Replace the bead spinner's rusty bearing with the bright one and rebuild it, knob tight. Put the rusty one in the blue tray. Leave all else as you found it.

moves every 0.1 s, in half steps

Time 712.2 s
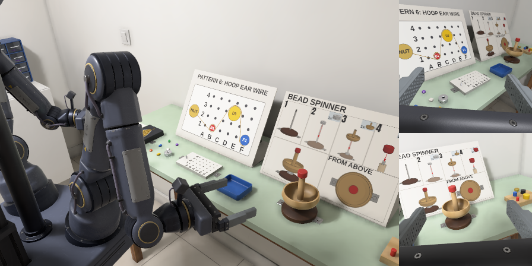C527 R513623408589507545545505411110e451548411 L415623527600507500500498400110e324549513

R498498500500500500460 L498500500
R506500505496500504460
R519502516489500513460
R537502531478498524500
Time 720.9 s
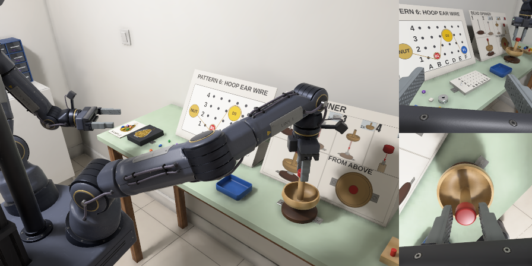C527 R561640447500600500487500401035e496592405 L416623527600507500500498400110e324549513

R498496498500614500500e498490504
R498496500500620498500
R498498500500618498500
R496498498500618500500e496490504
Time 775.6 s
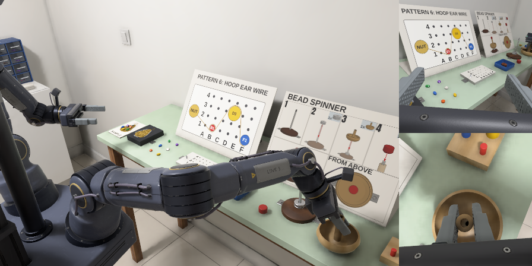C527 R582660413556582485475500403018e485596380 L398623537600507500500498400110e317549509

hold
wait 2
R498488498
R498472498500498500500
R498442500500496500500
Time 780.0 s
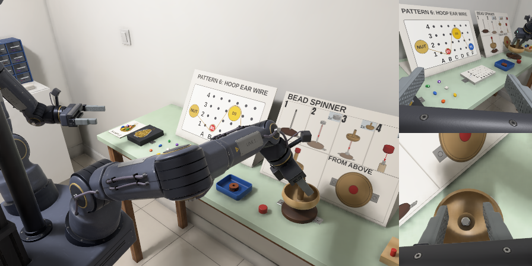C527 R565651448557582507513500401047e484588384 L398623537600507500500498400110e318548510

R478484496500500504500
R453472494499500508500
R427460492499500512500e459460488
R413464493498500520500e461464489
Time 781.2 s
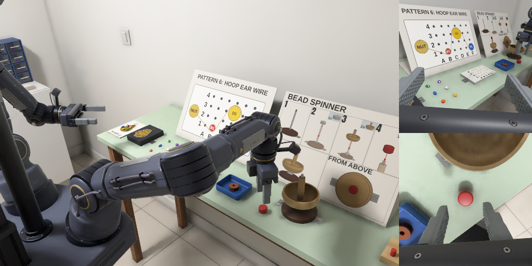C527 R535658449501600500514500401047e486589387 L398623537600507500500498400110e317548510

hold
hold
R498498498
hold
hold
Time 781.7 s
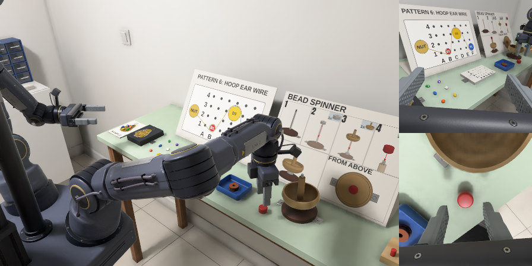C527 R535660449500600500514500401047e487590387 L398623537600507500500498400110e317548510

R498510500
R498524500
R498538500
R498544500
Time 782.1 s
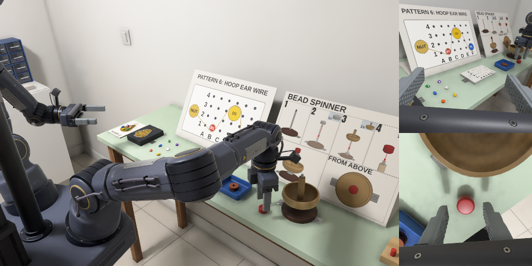C527 R535667449500600500514500401047e488593387 L398623537600507500500498400110e317548510

R498538498
R498530498
R498514498
R498502500
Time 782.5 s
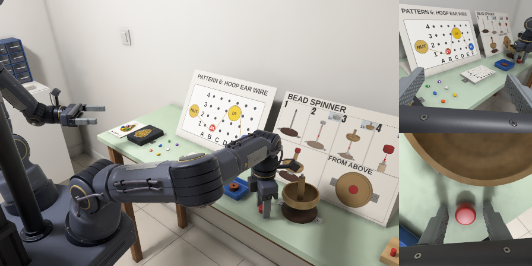C527 R535672449500600500514500401047e490596387 L398623537600507500500498400110e317548510

hold
hold
R500498498502500500460
R500498498502500500460e502510496
R498498498500500500460
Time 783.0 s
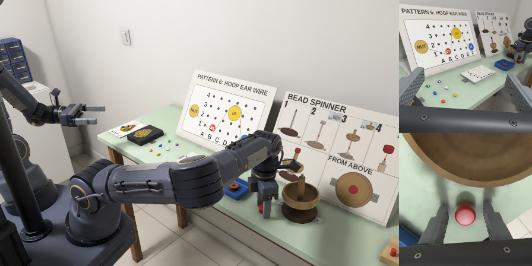C527 R535672449500600501514501401047e490596387 L398623537600507500500498400110e317549510

hold
R498498500500500498460
R498498500500500500470
R498498500500500500500
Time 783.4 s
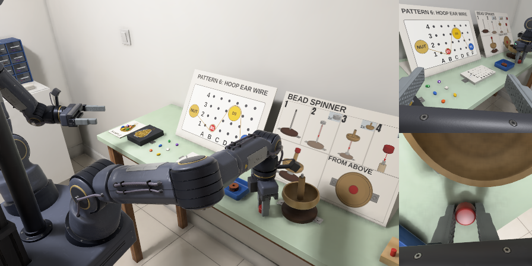C527 R535672449500600500514500401026e490597387 L398623537600507500500498400110e317549510

hold
R498488498
R498470498500502500500
R498440498500504500500
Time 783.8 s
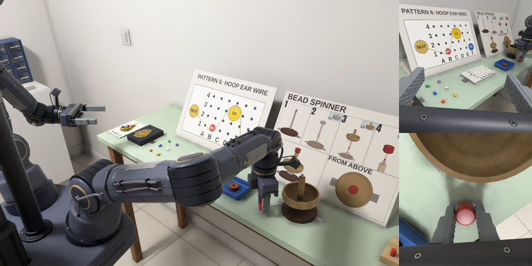C527 R535668448500600500513500401026e489595387 L398623537600507500500498400110e317549510

R498406500500506500500e480456506
R500382500500506500500e477448510
R504372498500508500500e479448516
R528380496500510500500
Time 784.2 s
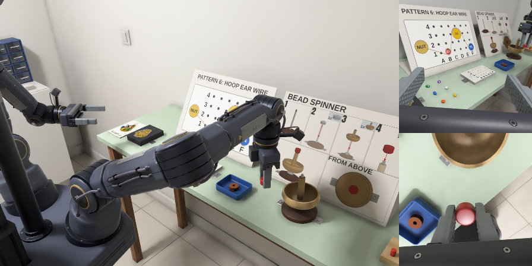C527 R536643448500600500508500400026e485584389 L398623537600507500500498400110e317549510

R566406494500512500500
R596442494500512500500
R610476493500510500500
R594502494500508500500
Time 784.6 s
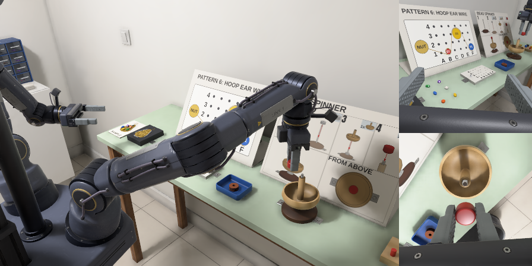C527 R557633447499600501500501400026e492586401 L398623537600507500500498400110e317548510

R554522495
R522522496
R506512495
hold
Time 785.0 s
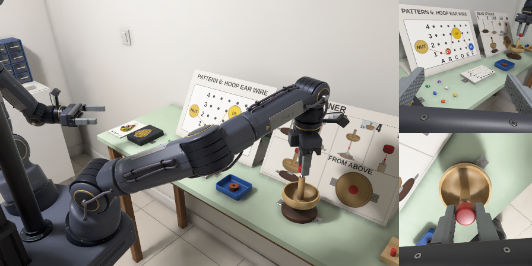C527 R562636446500600501498501400026e496590406 L398623537600507500500498400110e317548510

hold
hold
R496506502498502500500e502510498
R496512502
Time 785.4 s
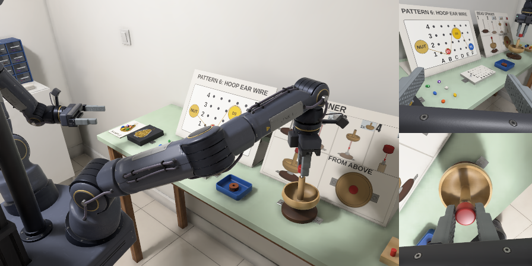C527 R561637447500600500498500400026e496591406 L398623537600507500500498400110e317548510

R496514500
R498512500500508498500
R498506500500548498500
R496502500502592500500
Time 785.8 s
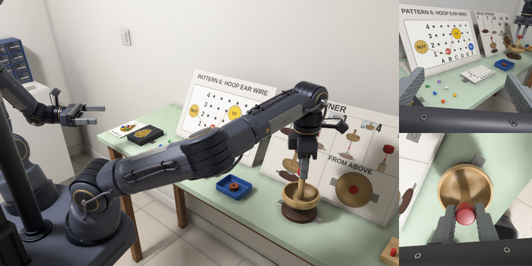C527 R562639447500600500483500401026e496591405 L398623537600507500500498400110e317548510

R496502500500612500500e498494502
R496502500500618500500
R496502500502616500500
R496502500502614500500e496490502
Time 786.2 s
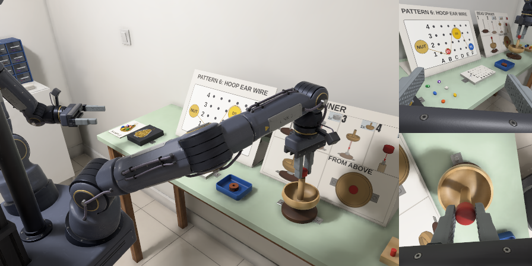C527 R561639447500600500410500457026e495588406 L398623537600507500500498400110e318548510

R496502502500616500500
R496502502500616500500
R498502502502616498500e496492502
R498502502500618498500
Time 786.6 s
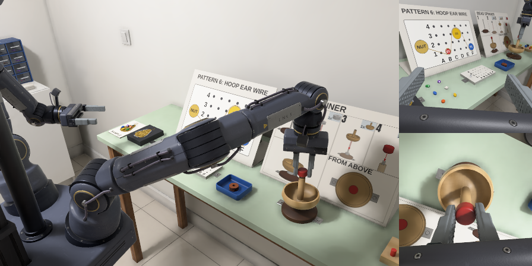C527 R561639447500600500405500531026e494586407 L398623537600507500500498400110e317549510

R498502502500616500500
R498502502502618498500e496488504
R498502502500614498500
R498502502500618500500
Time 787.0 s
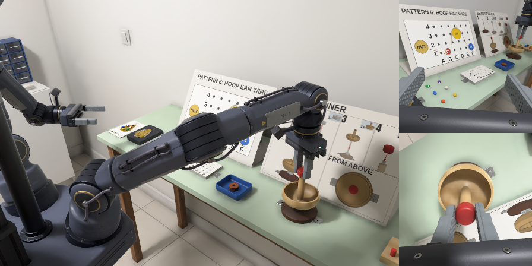C527 R561639447500600500470500595026e493584408 L398623537600507500500498400110e317549509

R498502502500618500500e497490506
R498502502500618500500
R498502500500616500500
R498502500500618500500e495490508
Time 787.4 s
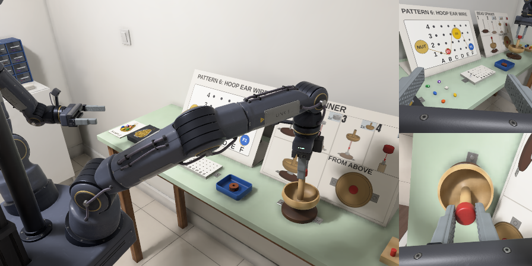C527 R561639447500600500554500584026e492581410 L398623537600507500500498400110e318548510

R498502500500616500500
R498502500500616500500
R498502500500616500500e497492508
R498502500500616500500
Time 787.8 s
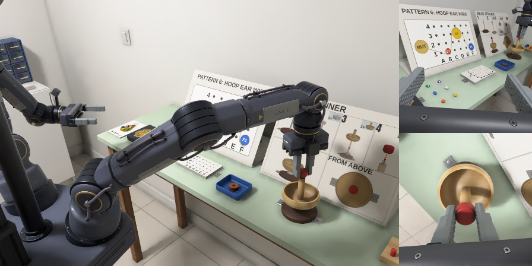C527 R561639447500600500599500515026e491579412 L398623537600507500500498400110e317548510

R498502500500618500500
R498502500500620498500e495492508
R498502500500616498500
R498502500500608500500
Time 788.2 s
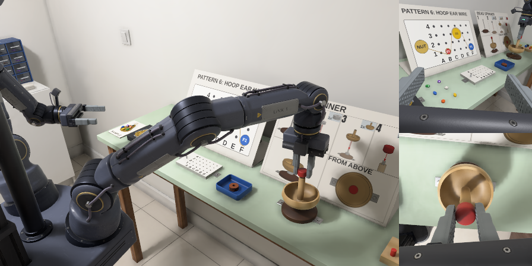C527 R561639447500600500576500434026e490577414 L398623537600507500500498400110e317549509

R498502500500570500500
R496502500500526500500
hold
hold
R496502500500500500510
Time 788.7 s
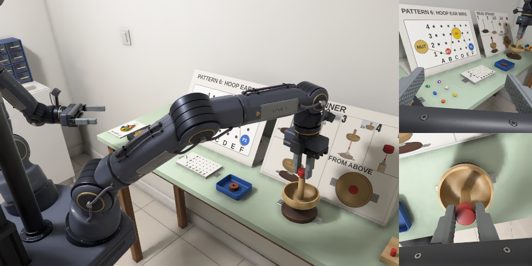C527 R561639447500600500561500420026e490576416 L398623537600507500500498400110e317549509

hold
hold
hold
R498498498500492500500
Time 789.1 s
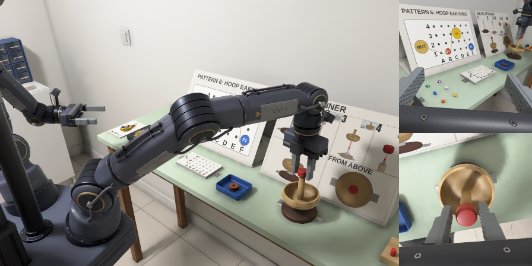C527 R561640447500600500561500421036e490576416 L398623537600507500500498400110e317549509

R498496498500452500500
R498494500500408500500e505510488
R498496498500386498500
R498498498500382498500
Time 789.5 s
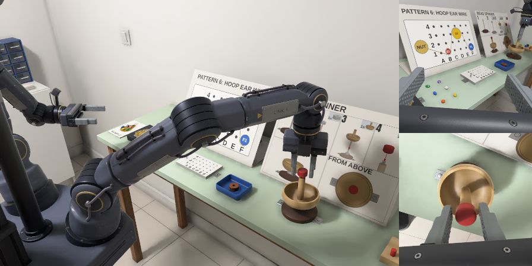C527 R561640447500600500597500476036e490577413 L398623537600507500500498400110e317548510

R498496500500382500500e507512489
R498498500500380502500
R498500498500382500500
R498498498500382500500e505514490
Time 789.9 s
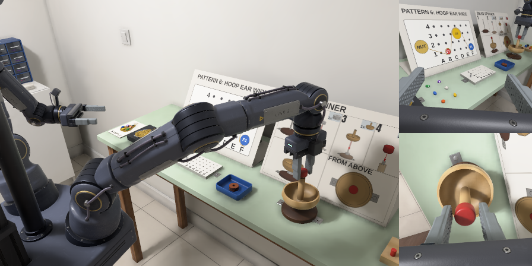C527 R561640447500600500586500551036e491579411 L398623537600507500500498400110e318548510

R496496500500380500500
R498498498500382500500
R498498500500380500500e505514492
R498498500500382500500
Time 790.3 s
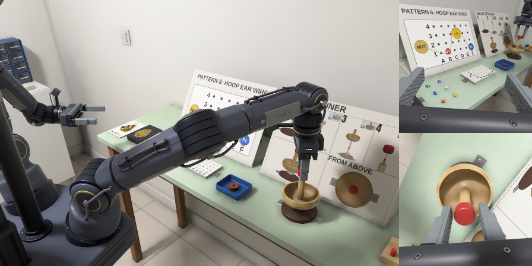C527 R561640447500600500502500600036e493582409 L398623537600507500500498400110e317548510

R498498498500384500500
R496498498500384500500e505514492
R496498500500380500500
R498498500500382498500
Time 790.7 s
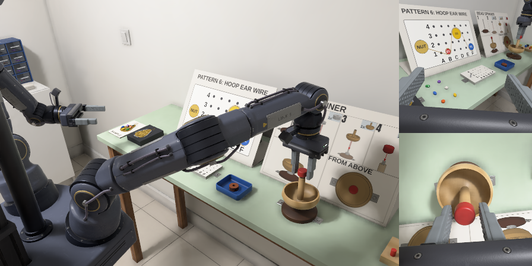C527 R561640447500600500432500573036e494585408 L398623537600507500500498400110e317549509

R498496498500382498500e505512492
R498498498498382500500
R498500498498380500500
R498498500500382500500e505514494
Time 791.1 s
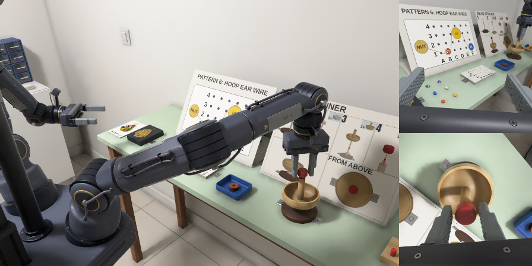C527 R561640447500600499402500482036e495587407 L398623537600507500500498400110e317548510

R496496500500380500500
R498498500500382500500
R498498500500382500500e506516495
R498498498500388500500
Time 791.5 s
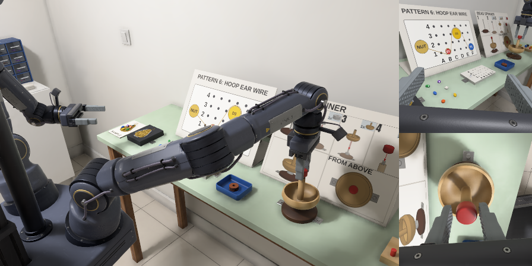C527 R561640447500600500443500418036e496590405 L398623537600507500500498400110e318548510

R498498498500432500500
hold
hold
hold
R498498498500500500464
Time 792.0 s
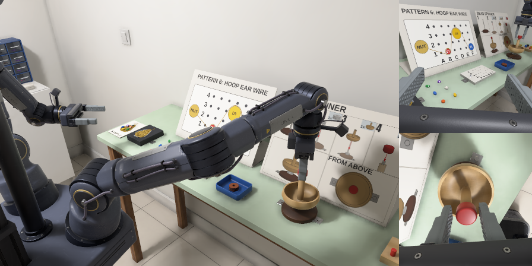C527 R561640447500600500469500405036e496591405 L398623537600507500500498400110e318548510

hold
hold
hold
hold
hold
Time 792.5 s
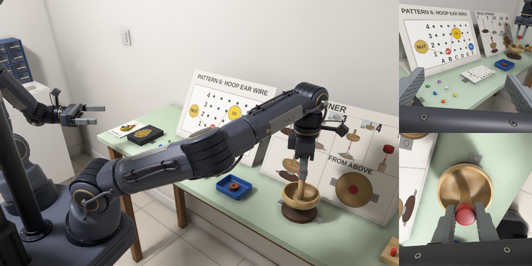C527 R561640447500600499469499405026e496591405 L398623537600507500500498400110e318548510

R498496500502526498500
R498496500502574498500e496494498
R498496498500608500500
R498496498502618500500
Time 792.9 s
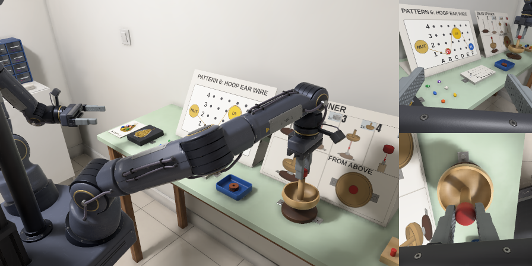C527 R561640447500600500423500437026e496590405 L398623537600507500500498400110e317549510

R498496498500620498500e494488503
R498496498500618498500
R498496500500618498500
R498494500500620500500e497490506
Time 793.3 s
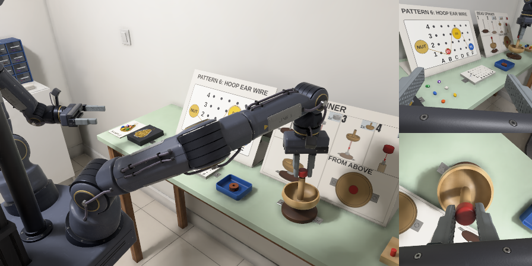C527 R561640447500600500402500520026e494587407 L398623537600507500500498400110e317549509

R498494500500620498500
R498494500500620498500
R498494498500620500500e495488506
R498496498500618498500
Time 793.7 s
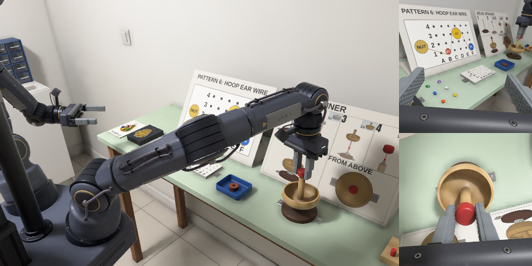C527 R561640447500600500453500588026e493584408 L398623537600507500500498400110e317548510

R498496498500620498500
R498496498500620500500e495490508
R498496498500620500500
R498496498500618500500
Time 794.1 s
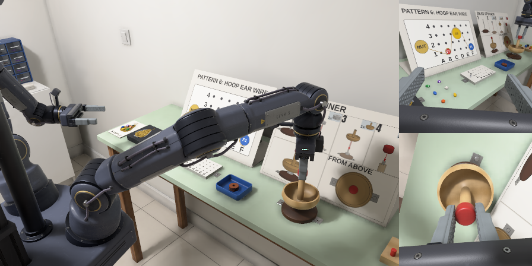C527 R561640447500600500539500592026e492582409 L398623537600507500500498400110e317549510

R498496498500620500500e497490508
R498496498500620500500
R498496498500618500500
R498496498500620500500e495490510
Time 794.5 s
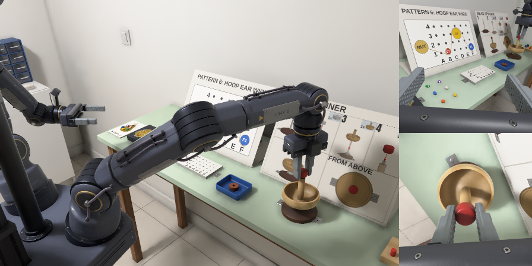C527 R561640447500600500596500527026e491579412 L398623537600507500500498400110e317548510

R498496498500618500500
R498496498500618500500
R498496498500620500500e495490508
R498496498500618500500
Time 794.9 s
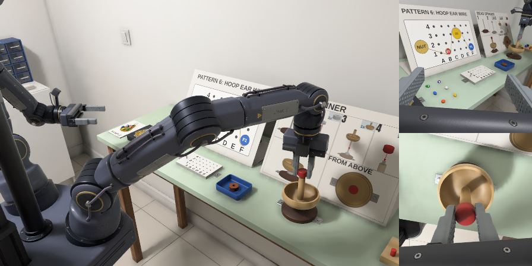C527 R561640447500600500588500452026e490577414 L398623537600507500500498400110e317548510

R498496498500592500500
R498496498500544500500
hold
hold
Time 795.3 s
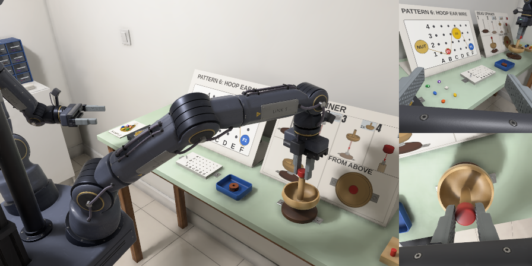C527 R561640447500600500560500420026e490575415 L398623537600507500500498400110e317548510

R498494498500500500510
hold
hold
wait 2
R496498500
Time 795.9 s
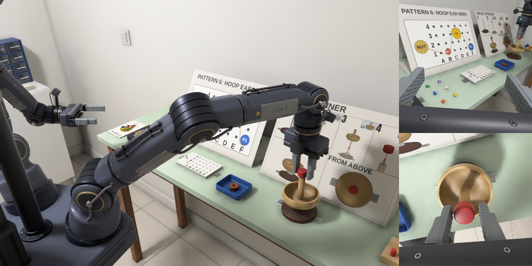C527 R561639446500600500560500420036e490575415 L398623537600507500500498400110e317548510

R496500500500492500500
R496500500500450500500e503508492
R498498500500406500500
R498498498500384500500
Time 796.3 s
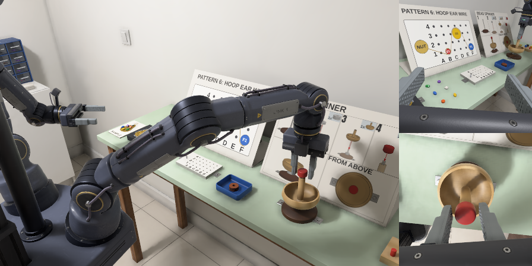C527 R561640447500600500584500446036e490577414 L398623537600507500500498400110e317548510

R498496500500380498500e505512488
R498498498500382498500
R498498498500380500500
R496498500500382500500e507512489
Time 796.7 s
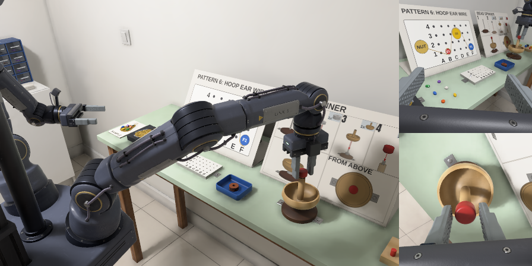C527 R561640447500600500591500541036e491579412 L398623537600507500500498400110e317549509

R498498500500380500500
R498498498500378500500
R498498498500382500500e505514492
R496498500500382500500
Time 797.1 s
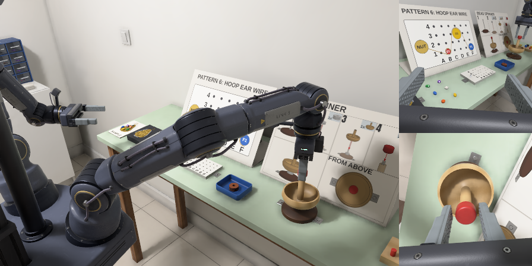C527 R561640447500600500535500594036e492581409 L398623537600507500500498400110e317549509

R498498500500384498500
R498498500500378498500e507514489
R498498498498378500500
R498498498498382500500
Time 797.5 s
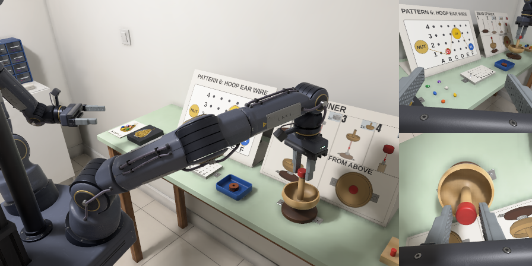C527 R561640447500600500450500587036e493584408 L398623537600507500500498400110e317548510

R496496500500382500500e505514492
R496498500500382500500
R498498498500380500500
R498498500500382498500e505514494
